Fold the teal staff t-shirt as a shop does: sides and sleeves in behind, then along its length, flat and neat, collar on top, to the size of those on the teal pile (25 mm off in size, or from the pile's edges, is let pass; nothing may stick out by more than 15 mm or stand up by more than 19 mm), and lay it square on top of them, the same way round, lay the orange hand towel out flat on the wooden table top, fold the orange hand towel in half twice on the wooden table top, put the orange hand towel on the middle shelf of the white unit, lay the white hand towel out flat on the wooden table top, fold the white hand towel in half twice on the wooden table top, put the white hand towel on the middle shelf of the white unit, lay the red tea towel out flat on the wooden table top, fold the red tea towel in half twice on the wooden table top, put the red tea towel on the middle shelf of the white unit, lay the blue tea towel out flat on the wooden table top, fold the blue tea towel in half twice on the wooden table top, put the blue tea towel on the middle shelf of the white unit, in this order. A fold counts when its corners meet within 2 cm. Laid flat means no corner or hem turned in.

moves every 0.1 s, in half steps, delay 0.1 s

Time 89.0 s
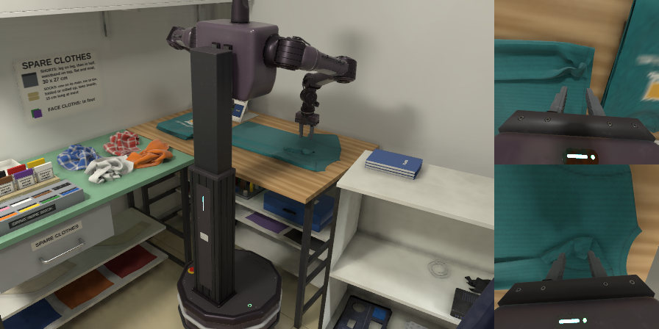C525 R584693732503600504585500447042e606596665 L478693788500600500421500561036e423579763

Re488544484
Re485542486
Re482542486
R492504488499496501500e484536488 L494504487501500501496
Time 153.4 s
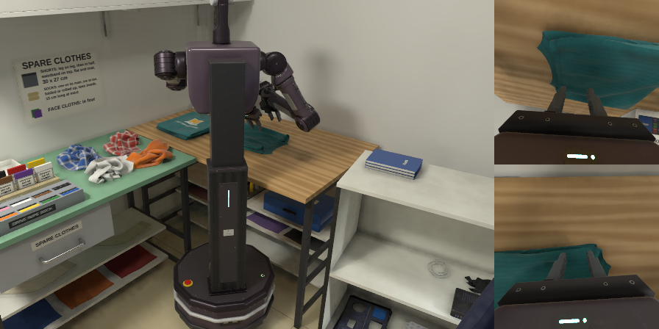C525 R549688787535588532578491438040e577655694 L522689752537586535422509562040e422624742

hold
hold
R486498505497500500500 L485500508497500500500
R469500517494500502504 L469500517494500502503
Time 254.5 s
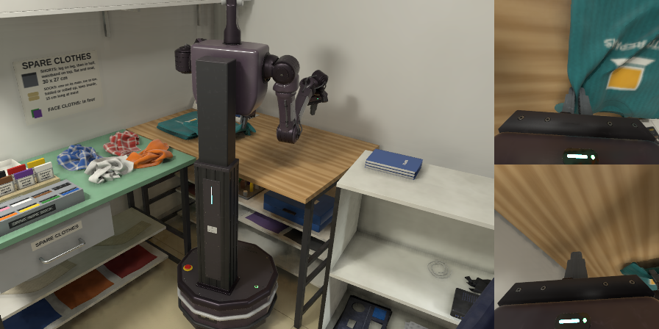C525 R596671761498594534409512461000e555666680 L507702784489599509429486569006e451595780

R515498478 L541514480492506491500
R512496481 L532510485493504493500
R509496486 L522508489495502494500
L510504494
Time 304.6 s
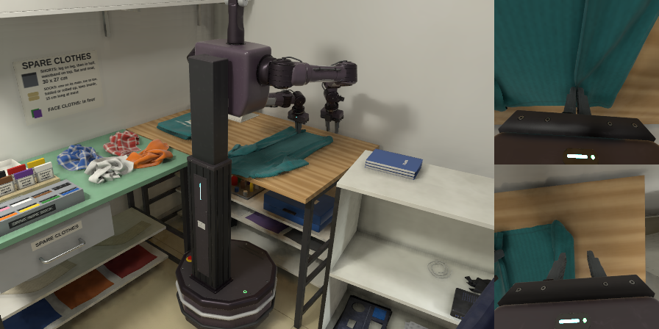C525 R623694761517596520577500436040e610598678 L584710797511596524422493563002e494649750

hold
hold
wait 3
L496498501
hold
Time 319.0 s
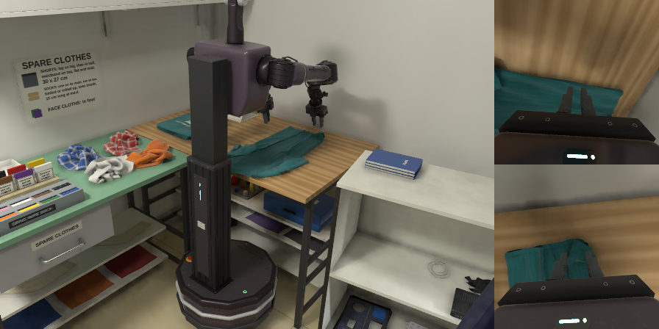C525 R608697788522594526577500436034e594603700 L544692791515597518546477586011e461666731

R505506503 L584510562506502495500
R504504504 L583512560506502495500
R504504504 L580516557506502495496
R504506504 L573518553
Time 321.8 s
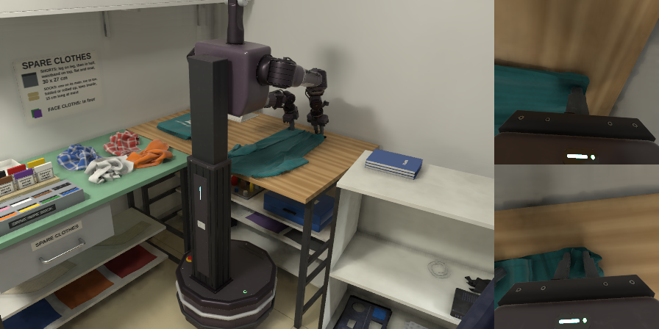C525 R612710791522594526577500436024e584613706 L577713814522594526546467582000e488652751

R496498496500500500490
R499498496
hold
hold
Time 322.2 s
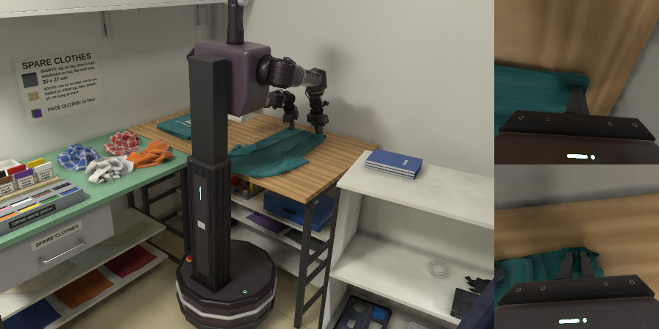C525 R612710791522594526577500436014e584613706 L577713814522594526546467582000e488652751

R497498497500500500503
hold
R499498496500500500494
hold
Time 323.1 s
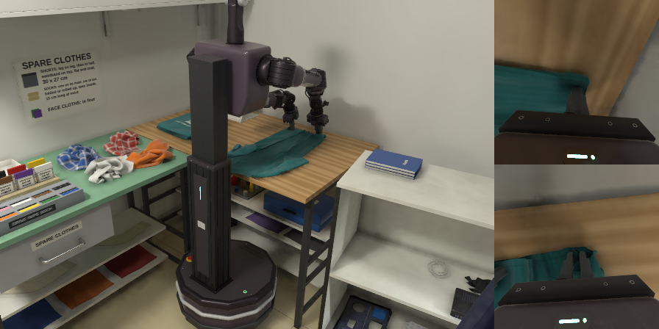C525 R612710792522594526577500436011e584613706 L577713814522594526546467582000e488652751

R498496494500500500494
R499498496501502499494
R497498497
R497498497500500500500
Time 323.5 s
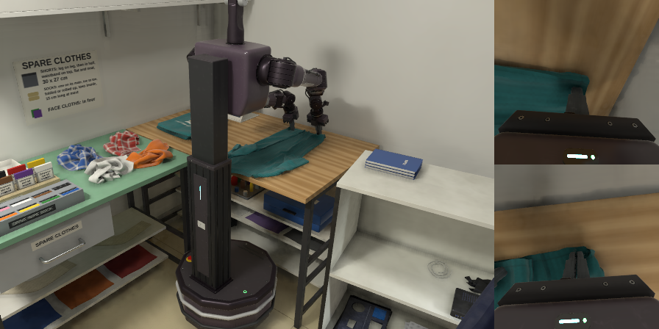C525 R612710791522594526576500436003e585613706 L577713814522594526546467582000e488652751

hold
hold
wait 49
R496498496
hold
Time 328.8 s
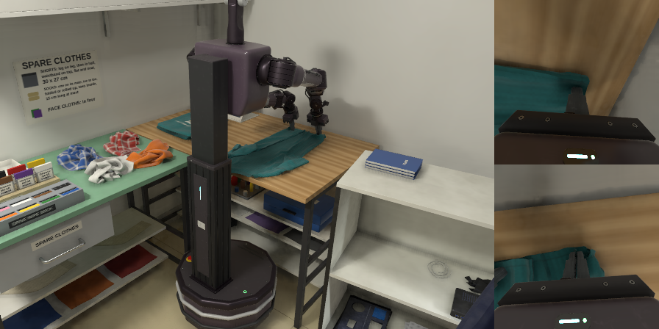C525 R611710791522594526577500436003e584613706 L577713814522594526546467582000e488652751

hold
hold
R500488494
R500476494
R505466493
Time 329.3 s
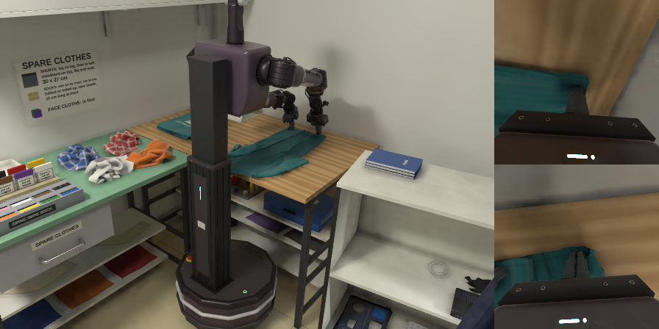C525 R612709791522594526577500436003e586611705 L577713814522594526546467582000e488652751

R509462489e516474494
R512462487
R516466485
R518472484
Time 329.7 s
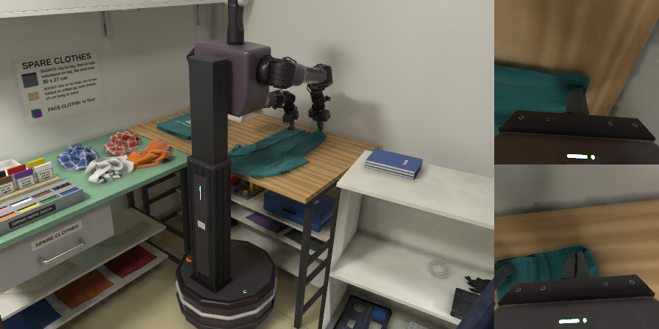C525 R614701789522594526577500436003e592606702 L577713814522594526546467582000e488652751

R519478483
R524482479499498499500
R530486473
R536488468497498497500
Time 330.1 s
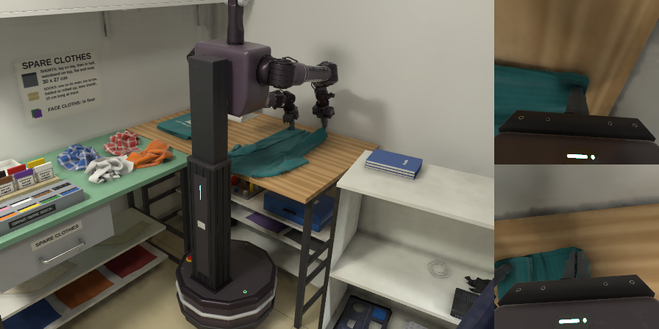C525 R619697786523594526577499436003e596603698 L577713814522594526546467582000e488652751

R539490465497498497500
R539492468497498497500
R537494470
R534500472497498500500
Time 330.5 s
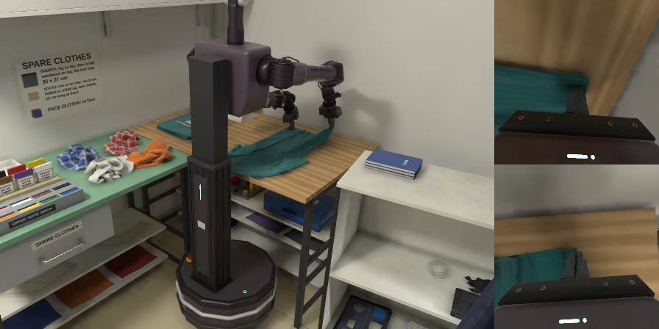C525 R629695778524594525578496438003e601601692 L577713814522594526546467582000e488652751

R533506474497498500500e502502496
R530516476497498497500e497504500
R530522476
R527528476499500499500
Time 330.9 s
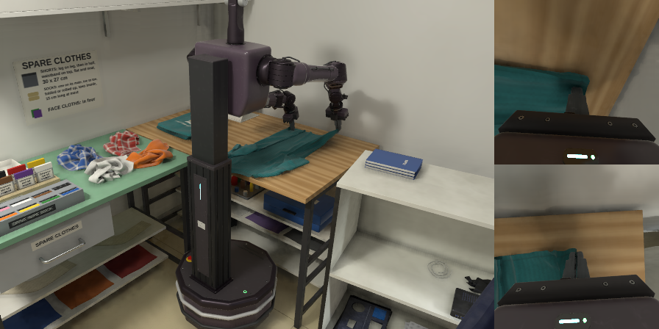C525 R636699773525594523579495439003e602602691 L577713814522594526546467582000e488652751

R528528478499500499500
R524528482497500497500
R518524484
R515520487
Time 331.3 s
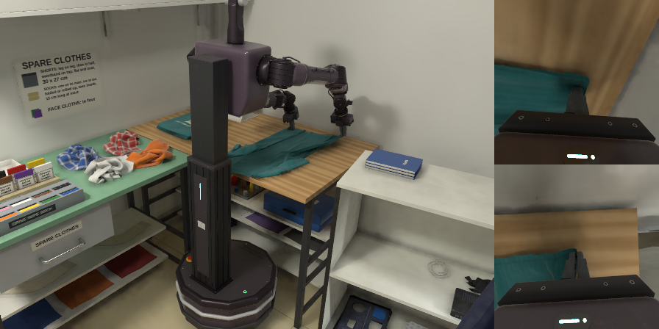C525 R642705770526594522579493439003e601606690 L577713814522594526546467582000e488652751

R515516487
R512514489
R509514489
R505510490
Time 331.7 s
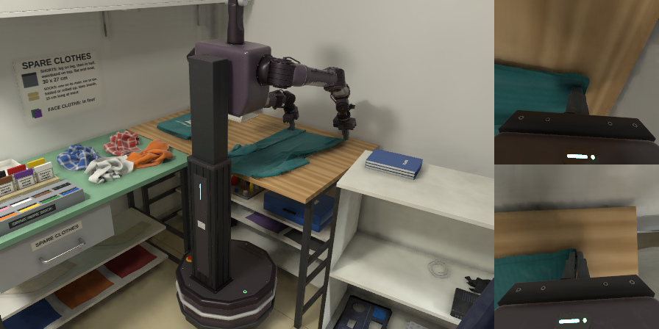C525 R645709768526594522579493439003e601609691 L577713814522594526546467582000e488652751

R503504495
hold
hold
R497498497
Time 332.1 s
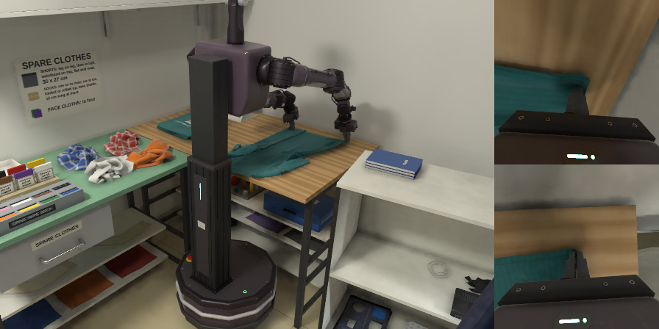C525 R646710767526594522579493439003e600609691 L577713814522594526546467582000e488652751

hold
hold
hold
hold
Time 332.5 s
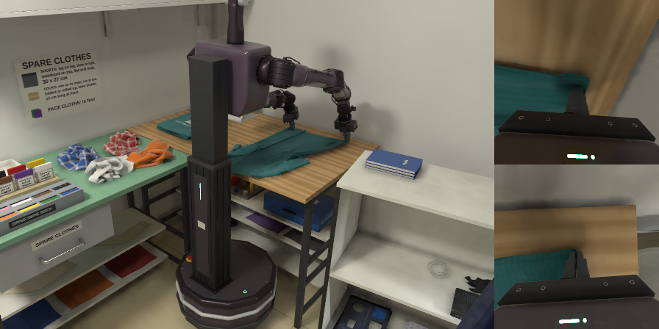C525 R646710767526594522579493439003e600609691 L577713814522594526546467582000e488652751

hold
hold
hold
hold
L496490498500500500514
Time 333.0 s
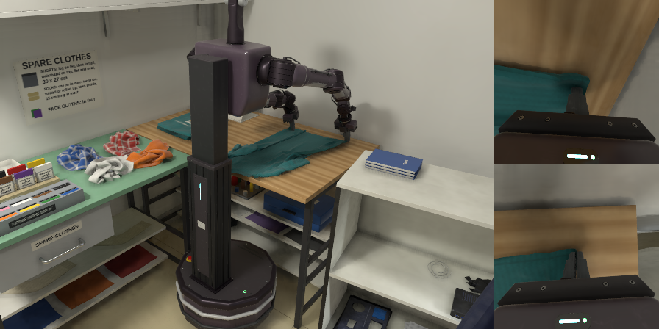C525 R646710767526594522579493439003e600609691 L577713814522594526546467582000e488652751

L495478497500500500510
L493468495
L489468488499500501533
L478478472492504509500
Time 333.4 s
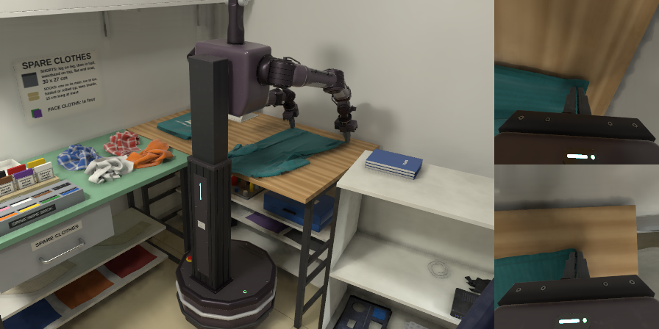C525 R646710767526594522579493439003e600609691 L576707813522594525546467582014e487653750

L467490454485508516540
L457496434481510517538
L448498418479510519540
L451498418479510519531
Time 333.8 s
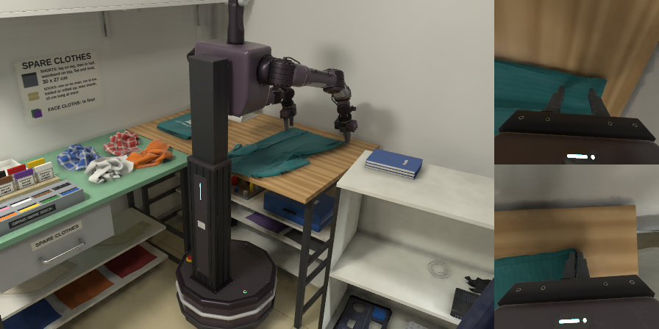C525 R646710767526594522579493439003e600609691 L567706799511599512555484582060e484657744

L462498427481508517500
L478498458489506512500
L492500485
L497500497499500501500
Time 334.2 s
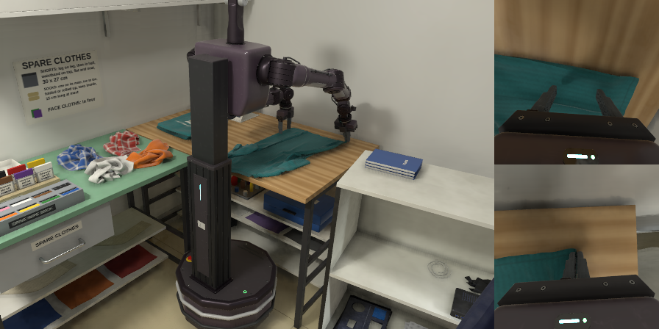C525 R646710767526594522579493439003e600610691 L562706789502600503559496580077e484658740

hold
L497498500e516490512
Le519488515
L497500497497500500507
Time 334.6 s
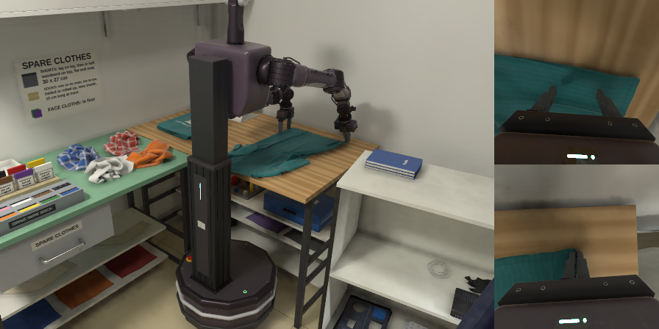C525 R646710767526594522579493439003e600610691 L562706789502600503559497581077e485658741

L501506489497502503500
L505514479496502504500
L510524475
L516530475
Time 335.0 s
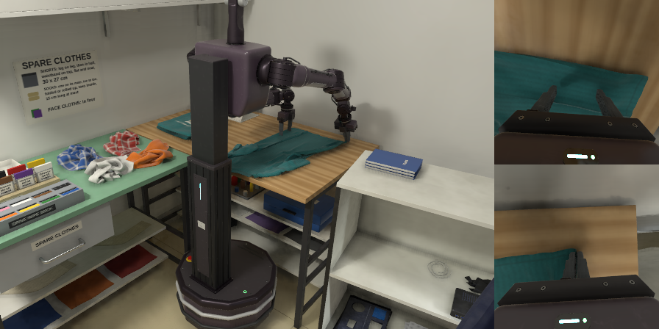C525 R646710767526594522579493439003e600610691 L564710785500600500560500580084e487657741

L520520477
L524508476
L529502472
L527502470e525482510
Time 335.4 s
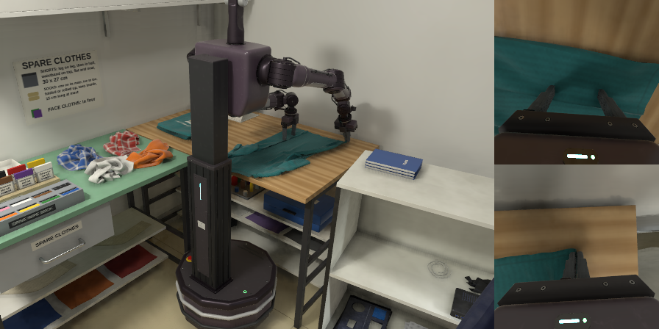C525 R646710767526594522579493439003e600610691 L571713780500600500560500580084e489655741

L527500473
L524498476500500500497
L515498481500500500496
L506498489499500499508e514488509
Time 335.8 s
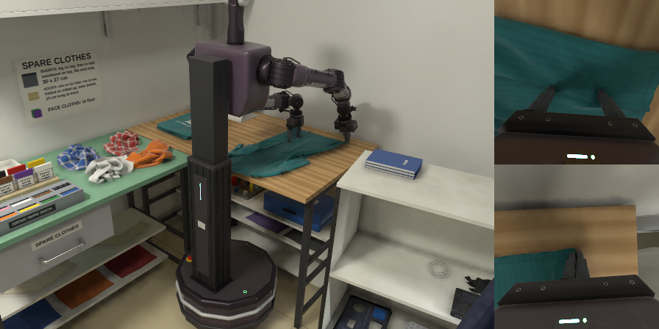C525 R646710767526594522579493439003e600610691 L575713775500600500560500580084e493653742

L500498494e512486516
Le512484519
hold
L497498500500500500493e512482519
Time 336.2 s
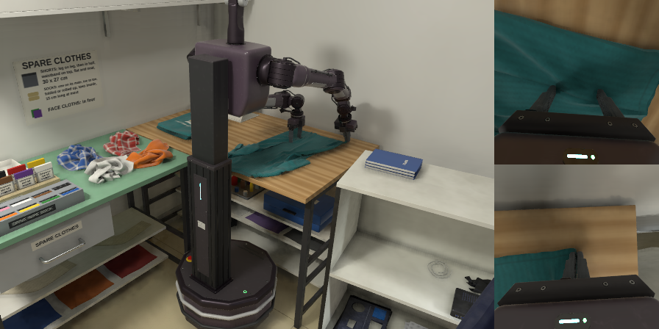C525 R646710767526594522579493439003e600610691 L576713775500600500560500580080e494651744

L493480498e513484515
L487460498e513490502
L489468497500500500492e514488504
L493486498e517478522
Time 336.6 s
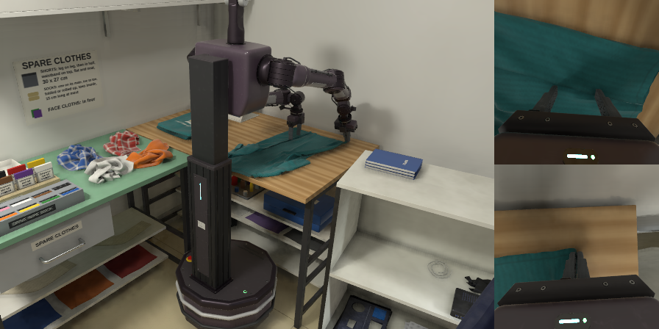C525 R646710767526594522579493439003e600610691 L574708775500600501560499580073e496650745

Le516470534
Le515466538
Le513466539
Le513466539
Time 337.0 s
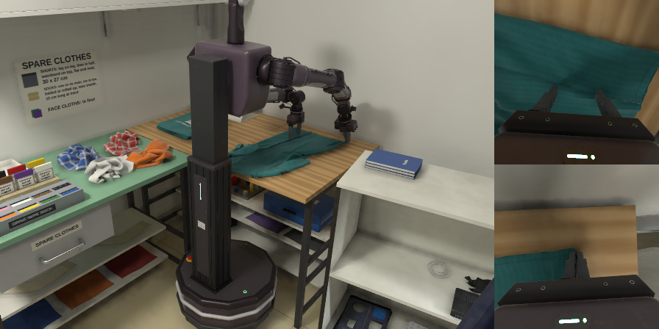C525 R646710767526594522579493439003e600610691 L574708775500600501560499580074e499644751

Le510464539
Le509464535
Le509466532
Le508466530
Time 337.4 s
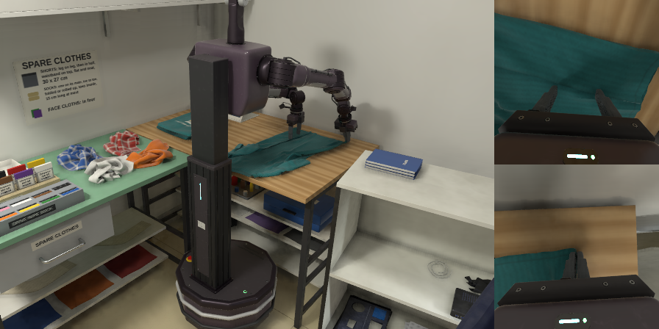C525 R646710767526594522579493439003e600610691 L574708775500600501560499580074e500638759

Le508466527
Le508466525
Le510466520
Le510466518
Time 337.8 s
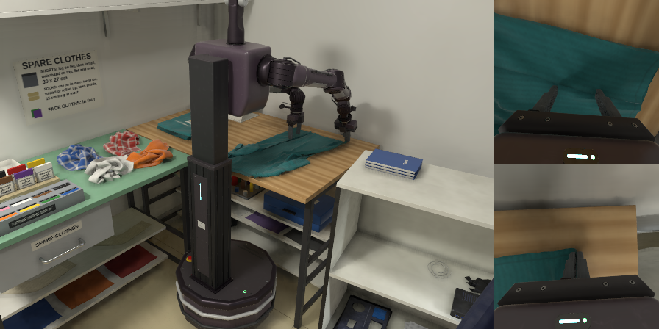C525 R646710767526594522579493439003e601609691 L574708775500600501560500580074e501631764

Le509466516
Le510466515
Le511466512
Le511466509
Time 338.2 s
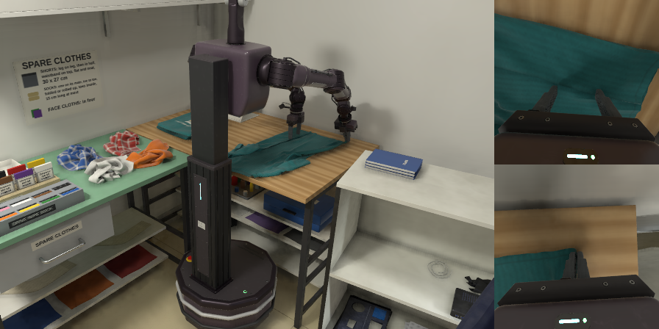C525 R646710767526594522579493439003e600609691 L574708775500600500560500580074e502625768

Le512464508
Le514464506
Le514466504
Le515464502
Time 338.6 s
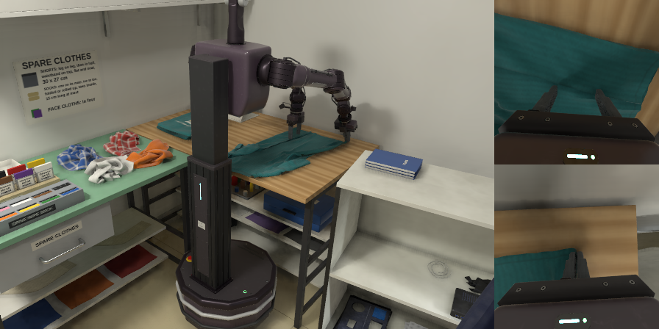C525 R646710767526594522579493439003e600610691 L574708775500600500560500580074e504617771

Le516464500
Le514464498
L496496498500500500496e517464495
L492486499e507470502
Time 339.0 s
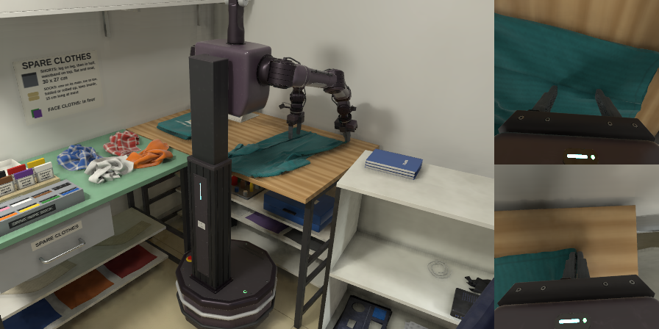C525 R646710767526594522579493439003e600609691 L574707775500600500560500580074e506609772

L486472499
L487476501
hold
L496498498
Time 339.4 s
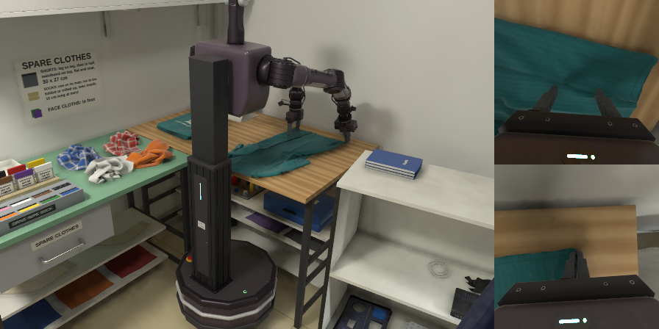C525 R646710767526594522579493439003e600609691 L573703775500600500560500580070e504605774

hold
hold
hold
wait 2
L494498500
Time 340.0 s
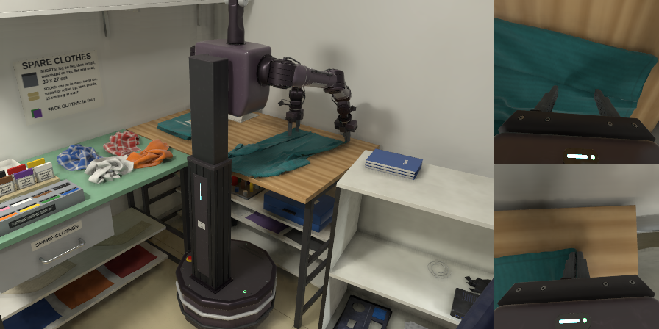C525 R646710767526594522579493439003e601609690 L573703775500600500560500580070e504606774

hold
L494498500
hold
hold
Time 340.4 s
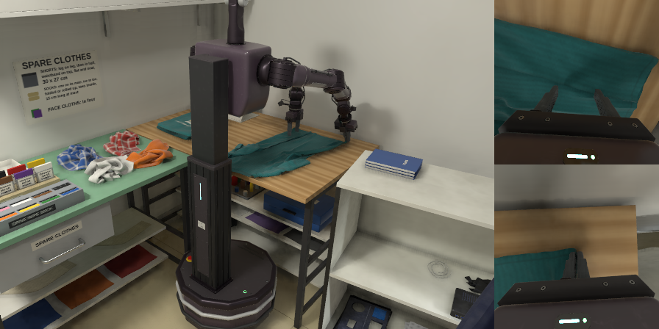C525 R646710767526594522579493439003e601609690 L572703775500600500560500580070e504606775

R493492501 L486492502499500499497
R490486504 L471486504500498497493
R483480507501500501500 L456480507501496499500
R480476510503500503500 L446478508501496499489
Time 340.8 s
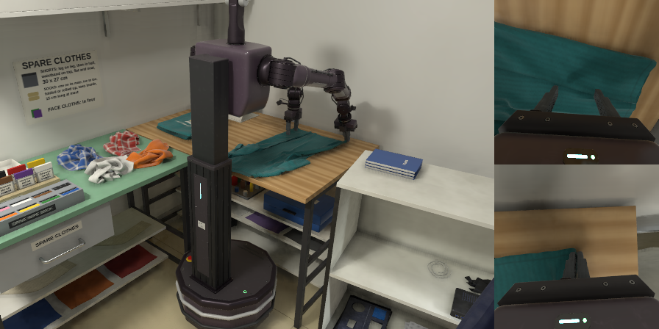C525 R645709768526594522579493439003e601608690 L569702776501600501559499581070e498604780

R481476512504500502500 L442476506503496497500
R481476512504500502500 L442478504503494497495
R479476513503500503500 L443482499501494499500
R479476513503500503500 L444484497501496499496
